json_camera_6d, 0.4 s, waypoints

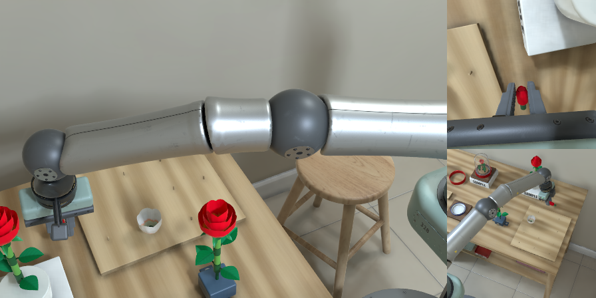R -288 145 1013, -14 61 78, -93 19 -32, 18. Base. Camera 849, 1 -72 -69
{"arm": {"position": [-0.288, 0.145, 1.013], "rotation": [0.344, 0.769, -0.539, -0.928, 0.190, -0.321], "gripper": 0.018}, "base": [0.000, 0.000, 0.000]}

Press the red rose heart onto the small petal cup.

{"arm": {"position": [-0.227, 0.087, 0.937], "rotation": [0.060, 0.533, -0.844, -0.997, -0.016, -0.081], "gripper": 0.012}, "base": [0.000, 0.000, 0.000]}
